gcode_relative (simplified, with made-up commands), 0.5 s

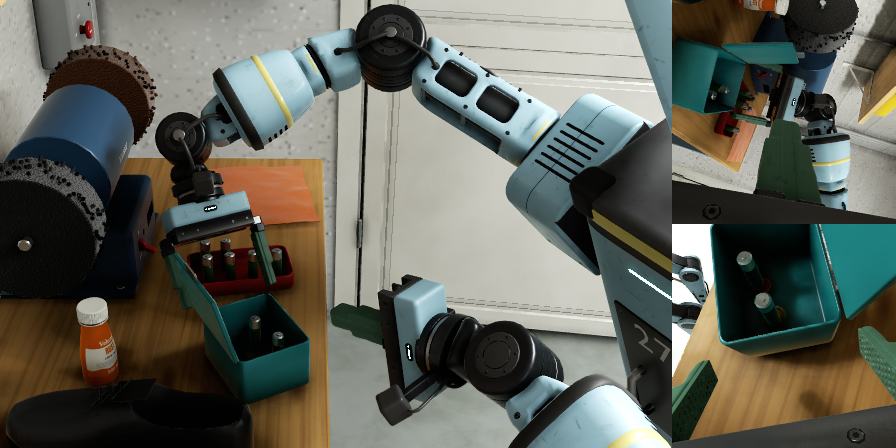R 502 -443 76, -2 63 -78, 100 4 0, 110. L 475 -166 200, 33 -92 -21, 7 -20 98, 0. Camera 854 516 758, -41 -76 -50, -89 46 2

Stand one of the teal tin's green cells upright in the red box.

T1 G91 G1 X-0.7 Y-0.8 Z4.8 A-2.2 B-0.6 C-0.1 S70.0
T2 G91 G1 X-0.9 Y1.6 Z0.2 A0.0 B0.0 C0.0 S0.4
